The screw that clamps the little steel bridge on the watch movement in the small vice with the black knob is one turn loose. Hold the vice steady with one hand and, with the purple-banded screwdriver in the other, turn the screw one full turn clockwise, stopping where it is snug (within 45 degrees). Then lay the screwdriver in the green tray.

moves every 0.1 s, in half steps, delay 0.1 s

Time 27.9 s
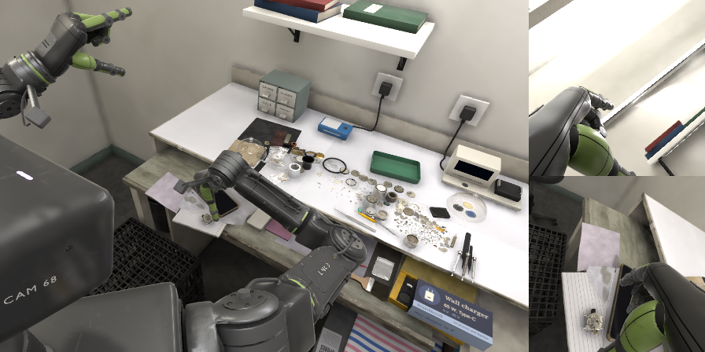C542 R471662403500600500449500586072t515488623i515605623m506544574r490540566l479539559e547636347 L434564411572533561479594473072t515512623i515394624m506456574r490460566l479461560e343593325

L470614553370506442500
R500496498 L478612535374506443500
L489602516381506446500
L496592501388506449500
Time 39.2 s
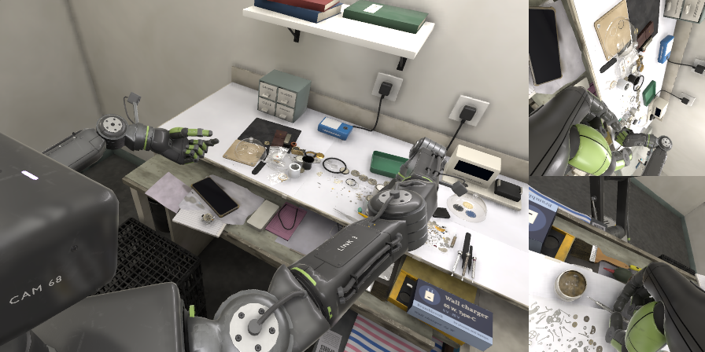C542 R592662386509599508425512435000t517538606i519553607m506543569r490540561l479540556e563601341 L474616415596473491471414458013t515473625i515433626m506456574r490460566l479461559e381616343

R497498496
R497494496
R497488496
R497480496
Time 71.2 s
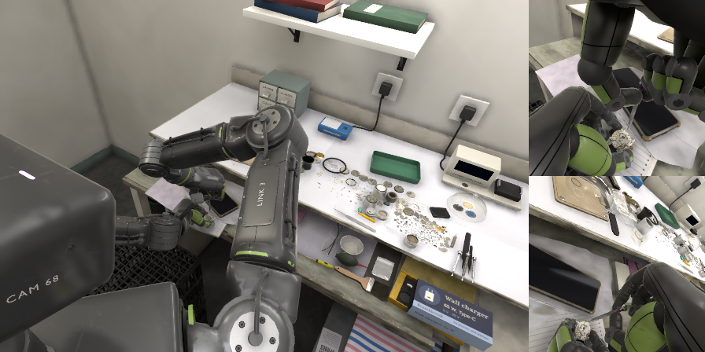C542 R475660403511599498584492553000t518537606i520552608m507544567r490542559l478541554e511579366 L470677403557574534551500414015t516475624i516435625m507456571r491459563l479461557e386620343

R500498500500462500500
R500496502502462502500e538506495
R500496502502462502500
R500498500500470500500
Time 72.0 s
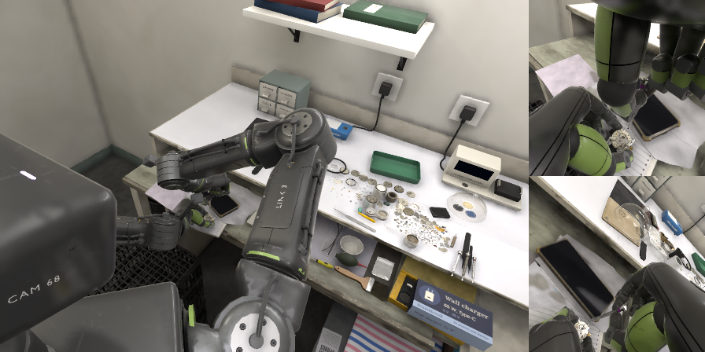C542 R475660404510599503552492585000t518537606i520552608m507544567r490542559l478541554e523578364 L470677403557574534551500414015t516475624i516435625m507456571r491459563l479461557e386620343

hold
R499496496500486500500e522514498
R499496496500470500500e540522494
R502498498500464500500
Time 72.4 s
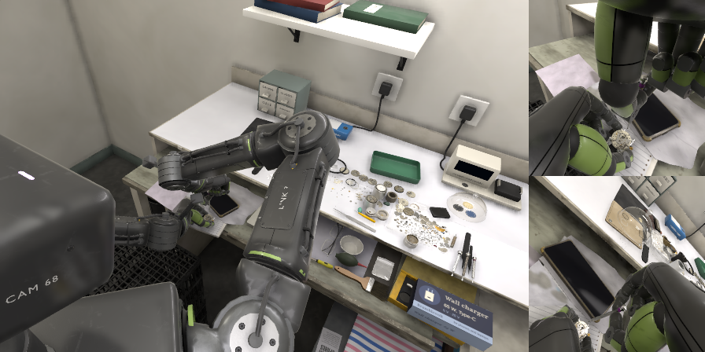C542 R475660404510599504542492590000t518537606i520552608m507544567r490542559l478541554e527581363 L470677403557574534551500414015t516475624i516435625m507456571r491459563l479461557e386620343

R500496500500462500500
R498498500502462500500
R496498501502460500500e548524486
R498498500500460500500
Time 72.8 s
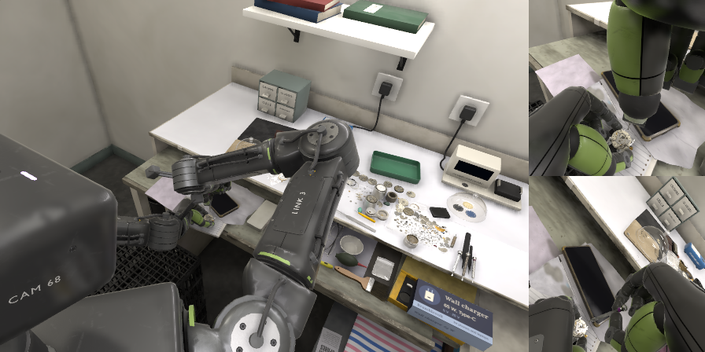C542 R475660404509599507519492598000t518537606i520552608m507544567r490542559l478541554e533581361 L470677403557574534551500414015t516475624i516435625m507456571r491459563l479461557e386620343

R500498500500462502500
R498496500500462502500
R496496501500462500500
R496498501500466500500
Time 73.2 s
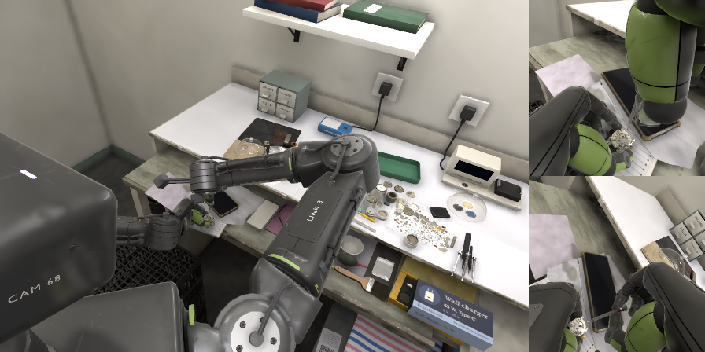C542 R474660405506599509486492599000t518537606i520552608m507544567r490542559l478541554e544585356 L470677403557574534551500414015t516475624i516435625m507456571r491459563l479461557e386620343

R498498498500474500500
R500498498500484500500
R500498498
hold
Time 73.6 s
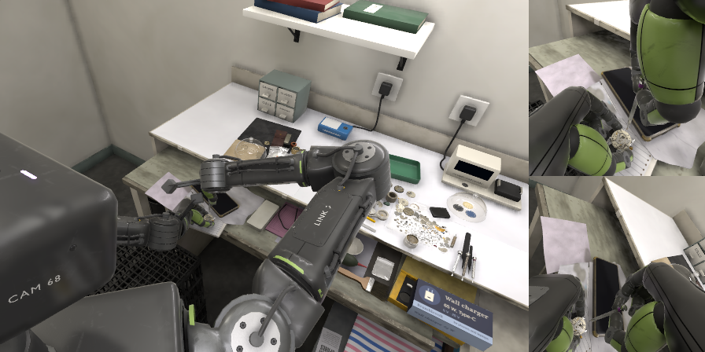C542 R474660405505599510473492596000t518537606i520552608m507544567r490542559l478541554e547586354 L470677403557574534551500414015t516475624i516435625m507456571r491459563l479461557e386620343

hold
R497498496500486500500
R497498496500472500500
R500496498500464500500e531522482
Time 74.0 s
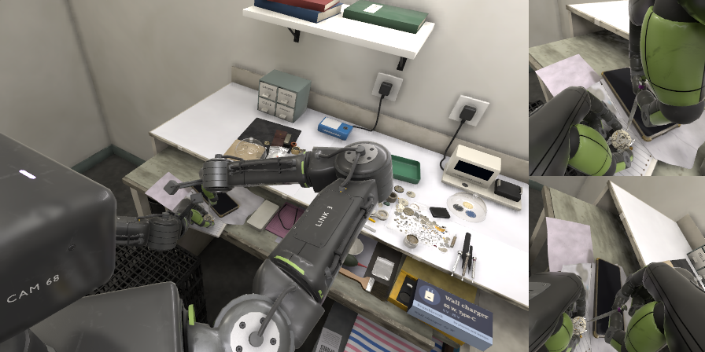C542 R474660405504599510466492594000t518537606i520552608m507544567r490542559l478541554e548586353 L470677403558574534551500414015t516475624i516435625m507456571r491459563l479461557e386620343

R498496498500462500500
R498498498500460500500
R496496499500460502500
R496498499500462502500e516510489
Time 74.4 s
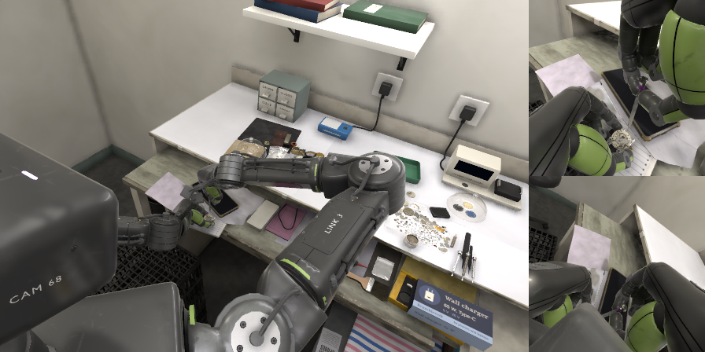C542 R474660405501599511441492580000t518537606i520552608m507544567r490542559l478541554e553589350 L470677403557574534551500414015t516475624i516435625m507456571r491459563l479461557e386620343

R495498497500462500500
R495498497498460500500
R496496499500460500500
R495496497500460500500
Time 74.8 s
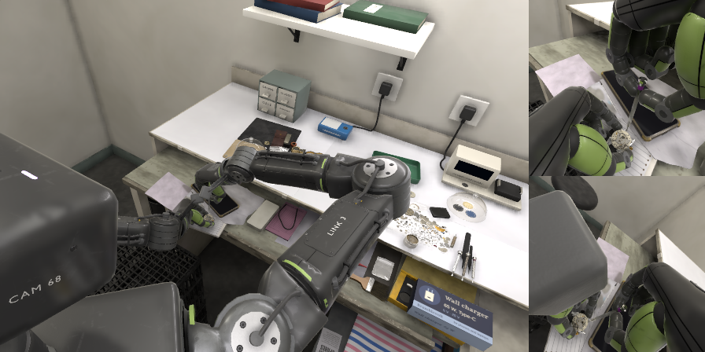C542 R473660406497599510418492557000t518537606i520552608m507544567r490542559l478541554e555590348 L470677403557574534551500414015t516475624i516435625m507456571r491459563l479461557e386620343

R495498495500462500500
R495498497500468502500
R497498496500478500500
hold
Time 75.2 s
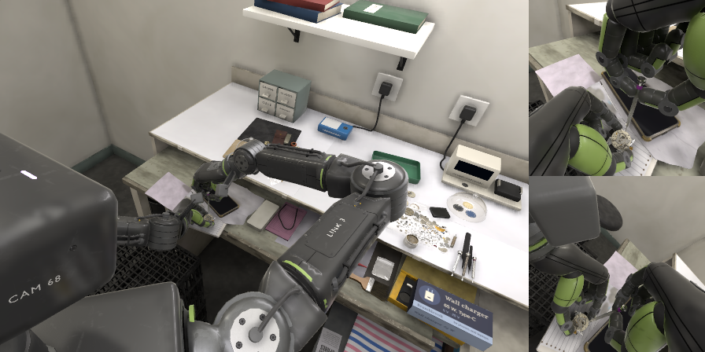C542 R472660406495599510408491539000t518537606i520552608m507544567r490542559l478541554e555592349 L470677403557574534551500414015t516475624i516435625m507456571r491459563l479461557e386620343

hold
hold
R500500500500484500500
R500502502500468500500
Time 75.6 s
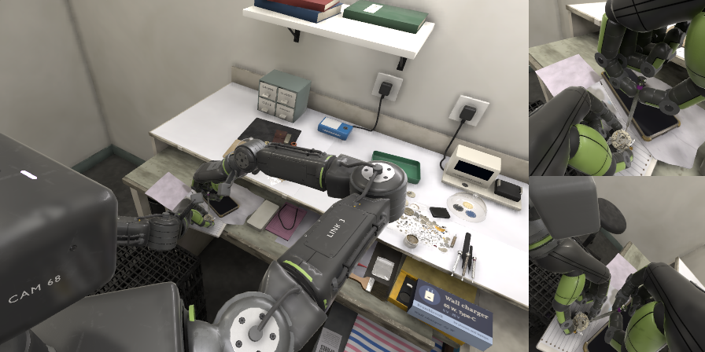C542 R472660406495599510407492535000t518537606i520552608m507544567r490542559l478541554e555593349 L470677403557574534551500414015t516475624i516435625m507456571r491459563l479461557e386620343

R498502500500462502500
R496498499500460502500
R497496496500460500500
R495496495502460500500
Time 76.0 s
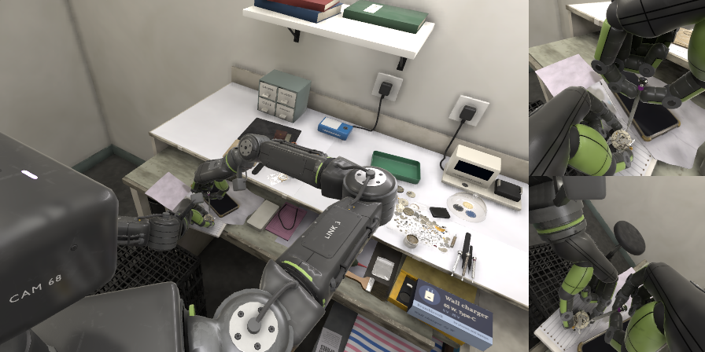C542 R472660406492599508401492508000t518537606i520552608m507544567r490542559l478541554e553598352 L470677403557574534551500414015t516475624i516435625m507456571r491459563l479461557e386620343

R495496495502462502500e474508522
R497496496500462502500
R497496496500460500500
R497498496500462500500
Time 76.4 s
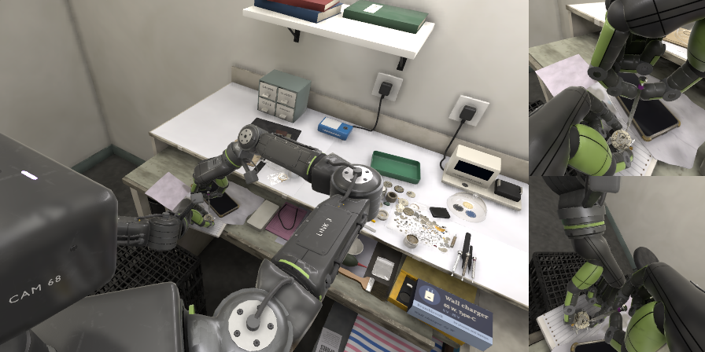C542 R472660406490599506403491479000t518537606i520552608m507544567r490542559l478541554e548600355 L470677403557574534551500414015t516475624i516435625m507456571r491459563l479461557e386620343

R497498496500468500500
R497498496500478500500
R497498496500488500500
hold
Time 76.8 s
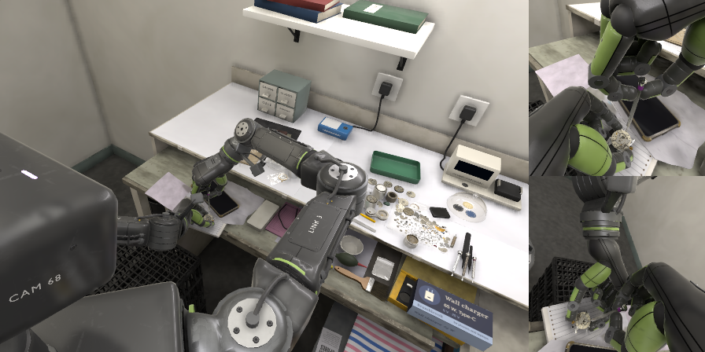C542 R471660405489599503409491459000t518537606i520552608m507544567r490542559l478541554e543602359 L470677403557574534551500414015t516475624i516435625m507456571r491459563l479461557e386620343

hold
R500500498502500498500
R500504500
R500506500
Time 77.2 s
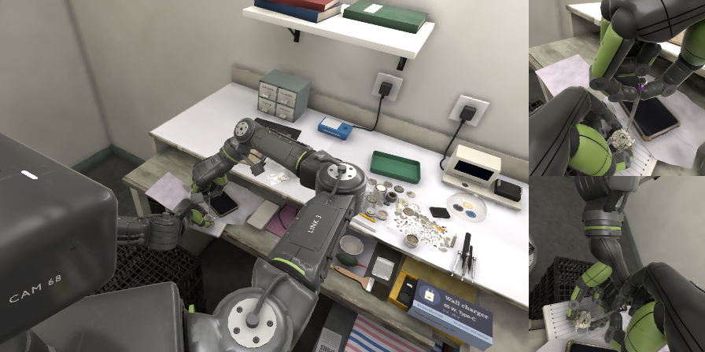C542 R471661406490599504409492459000t518537606i520552608m507544567r490542559l478541554e542603359 L470677403557574534551500414015t516475624i516435625m507456571r491459563l479461557e386620343

R500506500
hold
R500498498
hold
hold
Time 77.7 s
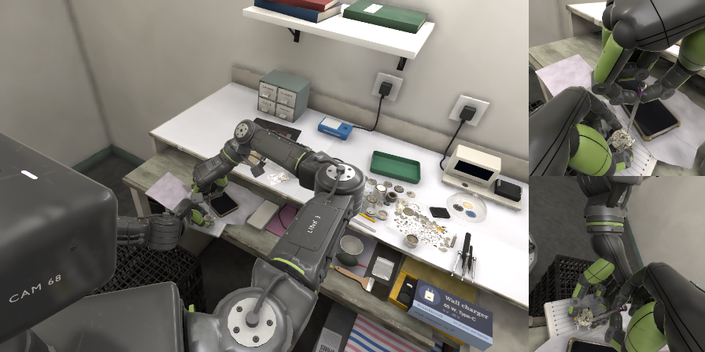C542 R472662406490599504409492459000t518537606i520552608m507544567r490542559l478541554e542603360 L470677403557574534551500414015t516475624i516435625m507456571r491459563l479461557e386620343

hold
R499498496
R499500496
hold
R498500498
R498502498
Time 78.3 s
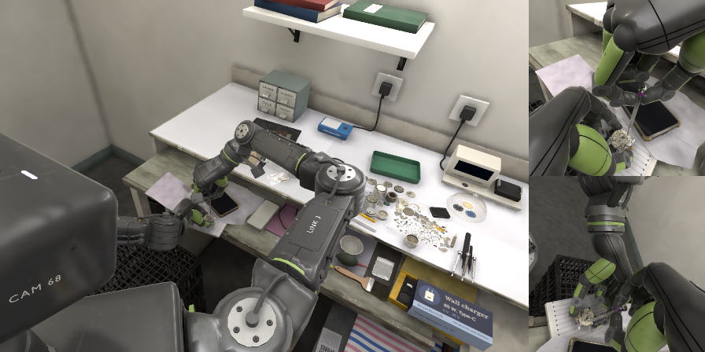C542 R472663406490599504409492459000t518537606i520552608m507544567r490542559l478541554e542604359 L470677403557574534551500414015t516475624i516435625m507456571r491459563l479461557e386620343

hold
R499500496
hold
hold
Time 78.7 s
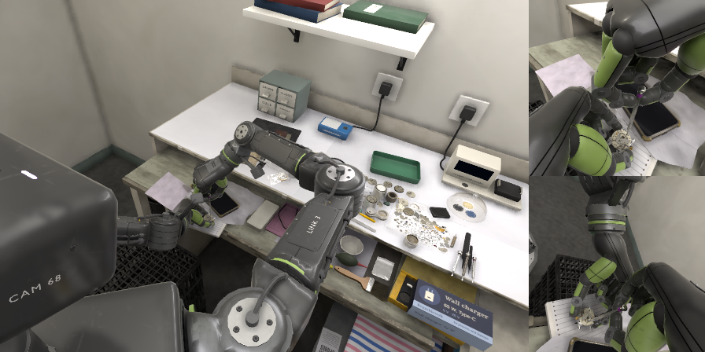C542 R472663406490599504409492459000t518537606i520552608m507544567r490542559l478541554e542604359 L470677403557574534551500414015t516475624i516435625m507456571r491459563l479461557e386620343

hold
R500500498500512500500
R500500500500524500500e518494490
R500498500500530500500
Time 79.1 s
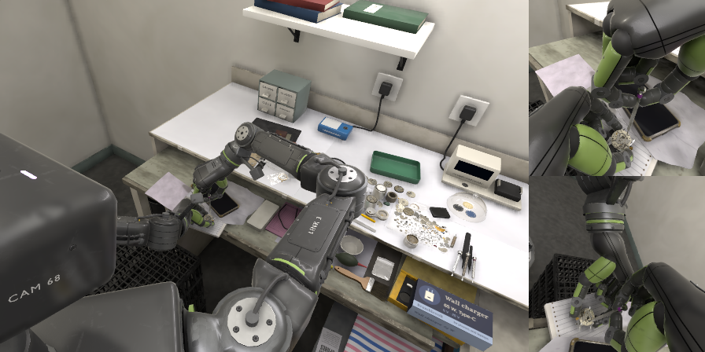C542 R472664406490599504406492467000t518537606i520552608m507544567r490542559l478541554e544603358 L470677403557574534551500414015t516475624i516435625m507456571r491459563l479461557e386620343

R500498498500530500500
R500498498500528500500
R500498498500528500500
R500498498500528500500
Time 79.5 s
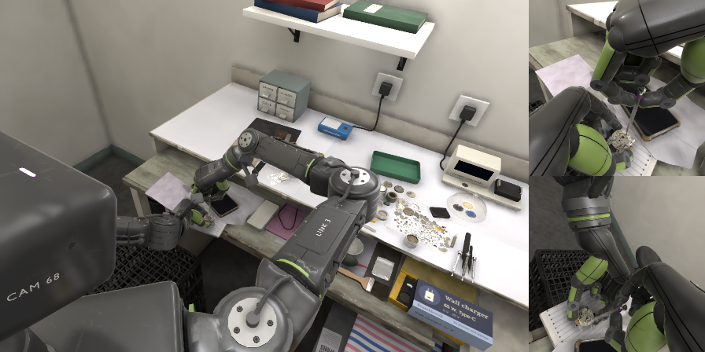C542 R472663406491599506401492488000t518537606i520552608m507544567r490542559l478541554e549602355 L470677403557574534551500414015t515475624i516435625m507456571r491459563l479461557e386620343

R500498498500528500500e516486487
R500498498500528500500
R499496496500526500500
R502496498502524500500
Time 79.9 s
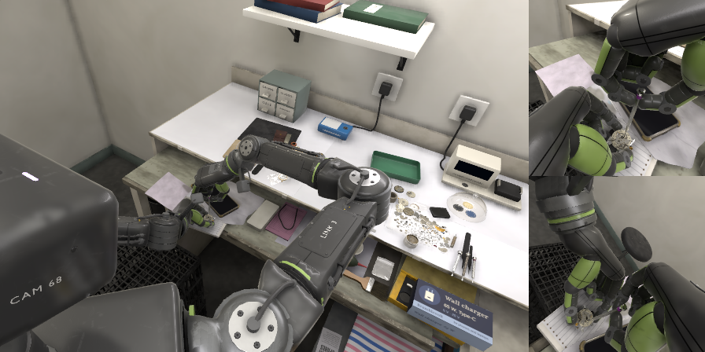C542 R472664406492599507401491506000t518537606i520552608m507544567r490542559l478541554e551600353 L470677403557574534551500414015t516475624i516435625m507456571r491459563l479461557e386620343

R502498498502524500500
R500498498500524498500
R500496498500524498500
R500498498500524500500
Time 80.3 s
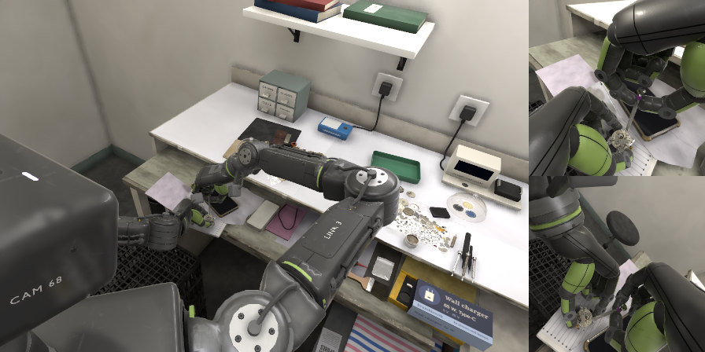C542 R473663406494599509404492526000t518537606i520552608m507544567r490542559l478541554e554597350 L470677403557574534551500414015t516475624i516435625m507456571r491459563l479461557e386620343

R499498496500522500500
R500498498500522500500e498476498
R500498498500522500500
R500498498502522498500e502492498
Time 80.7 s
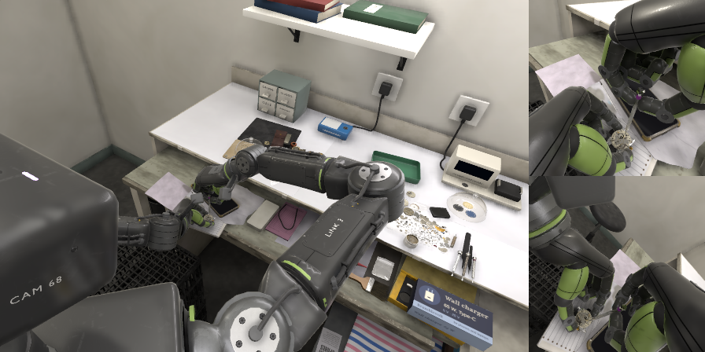C542 R473663406495599510409491541000t518537606i520552608m507544567r490542559l478541554e554592350 L470677403557574534551500414015t516475624i516435625m507456571r491459563l479461557e386620343

R501498496502522498500
R502498498500522500500
R500496498500522500500e504502497
R500496498500520500500
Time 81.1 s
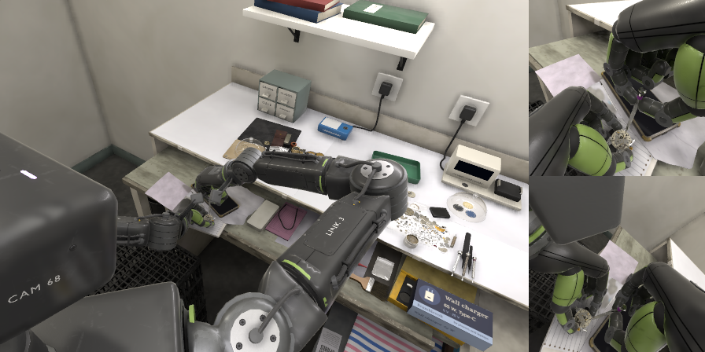C542 R473663406497599511416492554000t518537606i520552608m507544567r490542559l478541554e555592349 L470677403557574534551500414015t516475624i516435625m507456571r491459563l479461557e386620343

R500498498500520500500
R499498496500522500500
R499498496502522500500
R499498496502520500500
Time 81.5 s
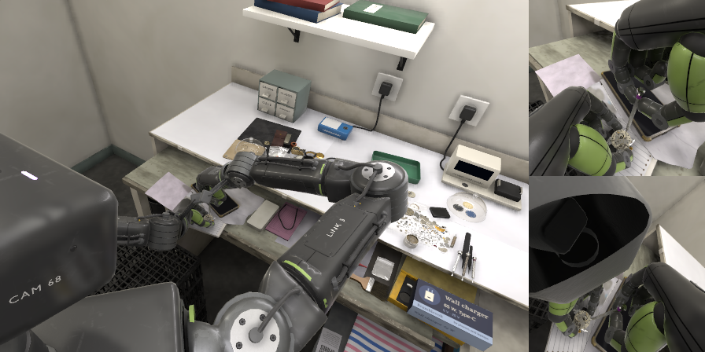C542 R474663406498599511427491567000t518537606i520552608m507544567r490542559l478541554e555593349 L470677403557574534551500414015t516475624i516435625m507456571r491459563l479461557e386620343

R499496496500520500500
R499496496500522498500
R500498498500524498500
R499498496500524500500
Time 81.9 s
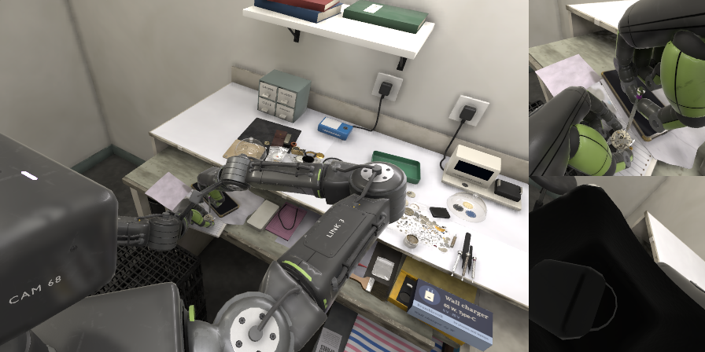C542 R474663406500599511437492577000t518537606i520552608m507544567r490542559l478541554e555593349 L470677403557574534551500414015t516475624i516435625m507456571r491459563l479461557e386620343

R499498496500524500500
R501496496502526500500
R501498496502528500500
R499498496500526500500
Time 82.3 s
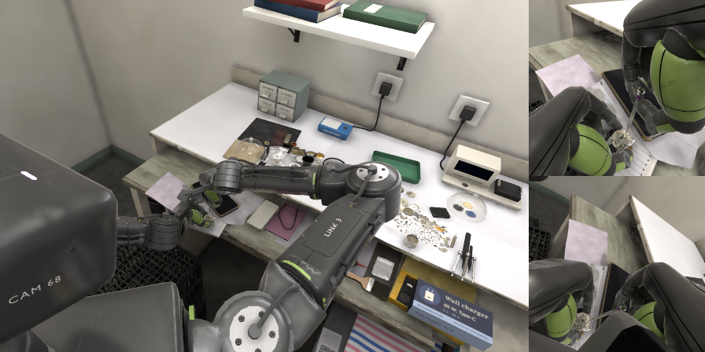C542 R474663405502599511452491588000t518537606i520552608m507544567r490542559l478541554e553595351 L470677403557574534551500414015t516475624i516435625m507456571r491459563l479461557e386620343

R497496496500522500500e486492511
R499498496500520498500
R499498496500520498500
R499498496500512500500
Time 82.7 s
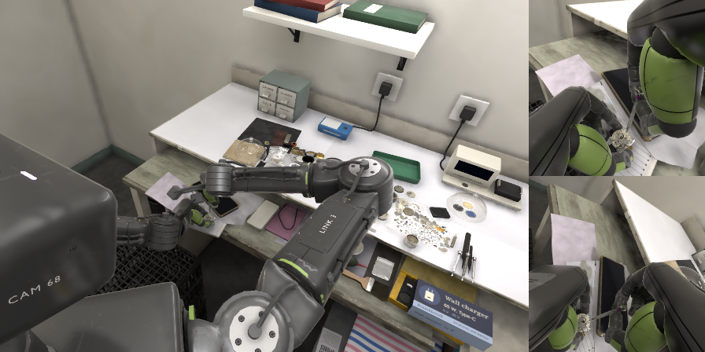C542 R474663405504599510470492595000t518537606i520552608m507544567r490542559l478541554e550594354 L470677403557574534551500414015t516475624i516435625m507456571r491459563l479461557e386620343

R500496498
hold
hold
R498494498
R498488498
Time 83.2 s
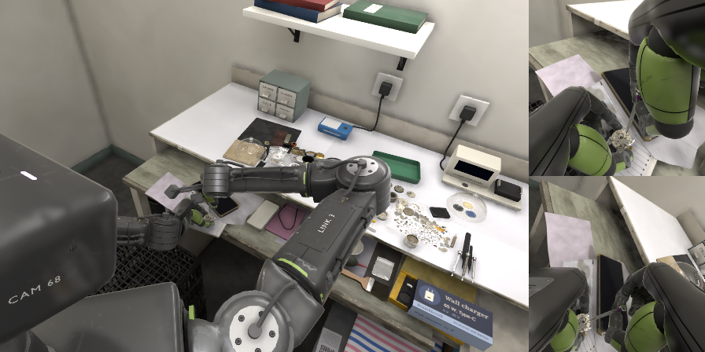C542 R474663405504599510471492595000t518537606i520552608m507544567r490542559l478541554e550594354 L470677403557574534551500414015t516475624i516435625m507456571r491459563l479461557e386620343

R500482498
R499480496
R499486496
hold
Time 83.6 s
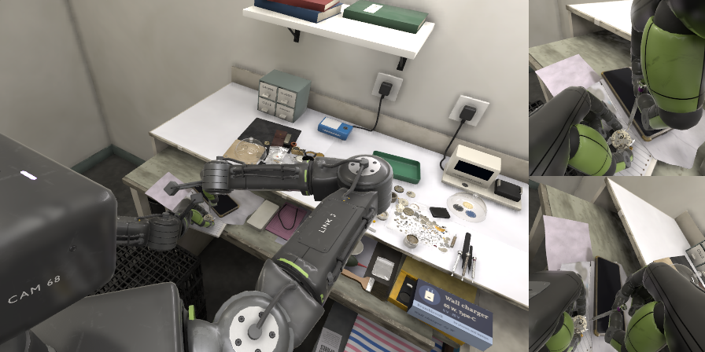C542 R474660405504599510471492595000t518537606i520552608m507544567r490542559l478541554e550593353 L470677403557574534551500414015t516475624i516435625m507456571r491459563l479461557e386620343

hold
R498498498498486500500
R498498498496472499500
R500496500498466498500
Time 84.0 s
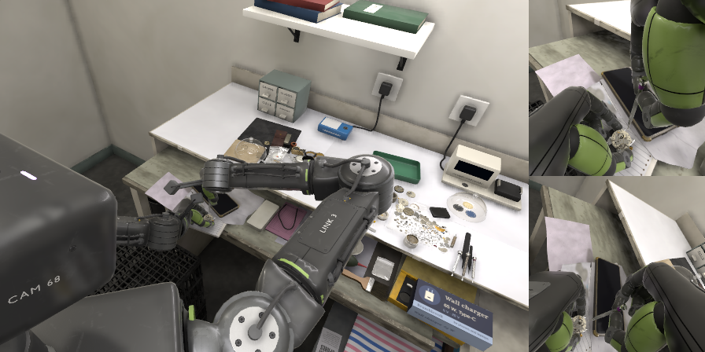C542 R474660405504600509465493593000t518537606i520552608m507544567r490542559l478541554e552593352 L470677403557574534551500414015t516475624i516435625m507456571r491459563l479461557e386620343

R498496498500464500500
R498498498500464500500e516498487
R498498500500464500500
R498498500500466500500
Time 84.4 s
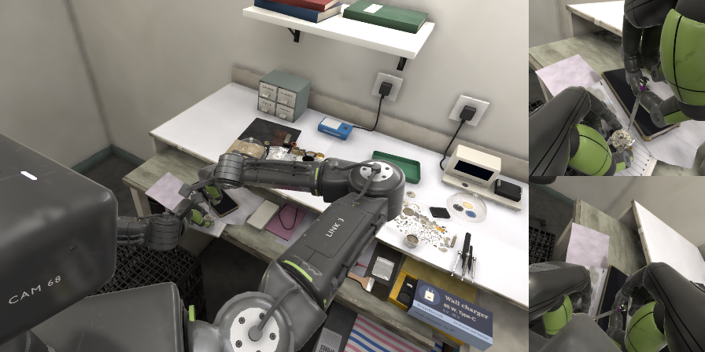C542 R474660405502600509441494581000t518537606i520552608m507544567r490542559l478541554e555593349 L470677403557574534551500414015t516475624i516435625m507456571r491459563l479461557e386620343

R498498498500464500500e503494495
R496498499500464502500
R496496499500464502500
R498498498500464500500
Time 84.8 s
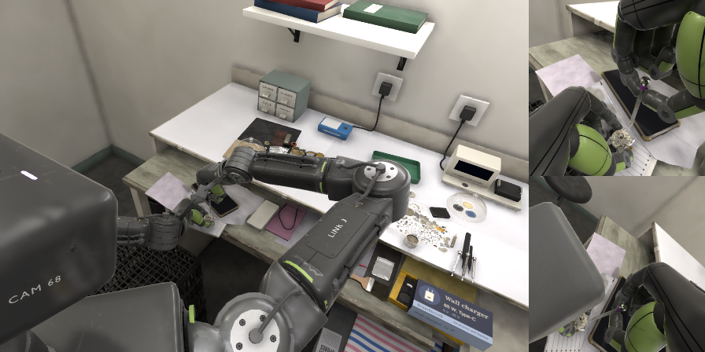C542 R474660406499600510422493563000t518537606i520552608m507544567r490542559l478541554e555592348 L470677403557574534551500414015t516475624i516435625m507456571r491459563l479461557e386620343

R498498498500464500500
R496498499500464500500
R496498499500464500500
R495498497500464500500e492516510
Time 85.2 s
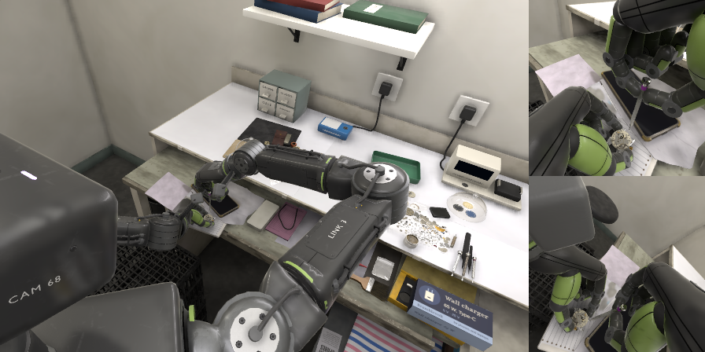C542 R473660406497600509409493541000t518537606i520552608m507544567r490542559l478541554e555595349 L470677403557574534551500414015t516475624i516435625m507456571r491459563l479461557e386620343

R497498496500464500500
R497498496500464500500
R496500499500464502500
R496500499500464502500
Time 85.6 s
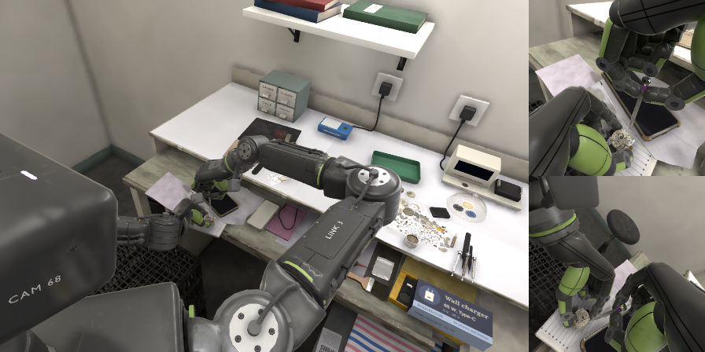C542 R473660406495600508401494515000t518537606i520552608m507544567r490542559l478541554e553598352 L470677403557574534551500414015t516475624i516435625m507456571r491459563l479461557e386620343

R497500496500466500500
R497498496500466500500e479506516
R497500496500464500500
R495500497500464500500
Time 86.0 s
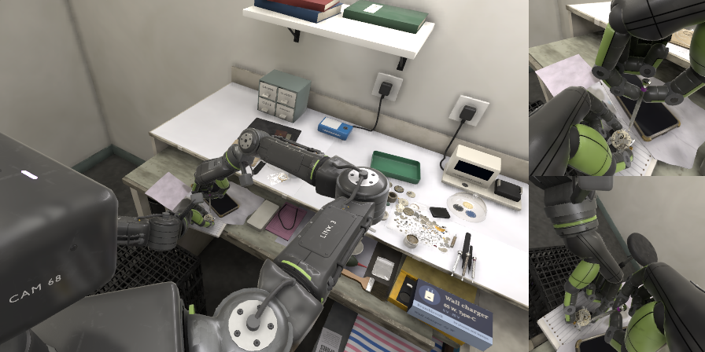C542 R473661406492600506401493489000t518537606i520552608m507544567r490542559l478541554e548601355 L470677403557574534551500414015t516475624i516435625m507456571r491459563l479461557e386620343

R497500496500466500500
R497500496502466500500
R497500496502468500500
R497500496500480500500
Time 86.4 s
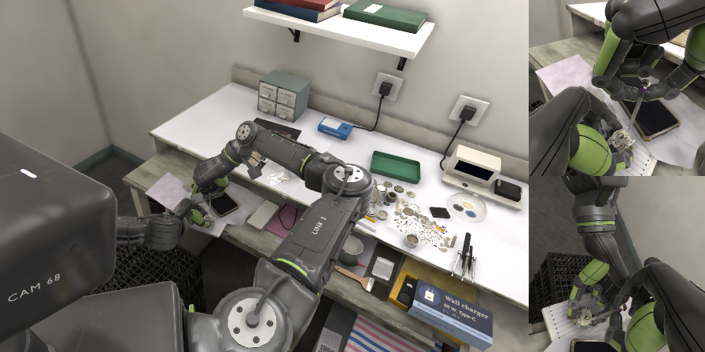C542 R472661406491600505407494464000t518537606i520552608m507544567r490542559l478541554e543603359 L470677403557574534551500414015t516475624i516435625m507456571r491459563l479461557e386620343

hold
R500496498500498500500
hold
hold
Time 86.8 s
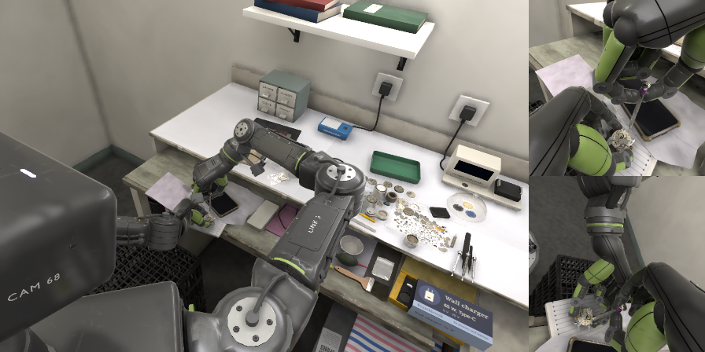C542 R472662406491600504409493458000t518537606i520552608m507544567r490542559l478541554e542603360 L470677403557574534551500414015t516475624i516435625m507456571r491459563l479461557e386620343

R498490498 Lr500500499l500500499
R500484498 L497496496t500499500i500501500l500500499
L493488493t500501500i500499500r500500501l500500501
R499494496 L488480490t500503500i500497500r500500501l500500501e483504497
